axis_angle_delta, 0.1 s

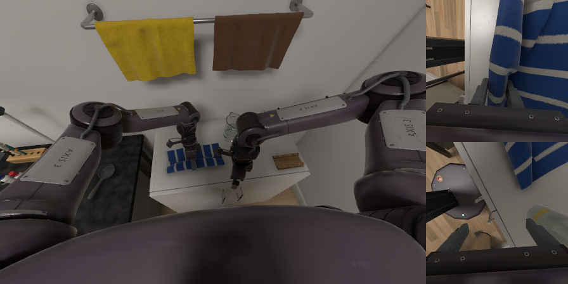R 328 -131 458, 0 1 -100, 94 -34 -1, 110. L 419 54 379, -47 -3 -88, 88 7 -47, 32. Base. Camera 126 -9 1041, 53 -6 -84, -11 -99 0

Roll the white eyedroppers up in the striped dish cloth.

right position: 0.0 0.0 0.0
left position: -0.8 0.0 0.1; rotation: -0.12 0.99 -0.12 4.2; gripper: 3.2
base: 0.0 0.0 0.0
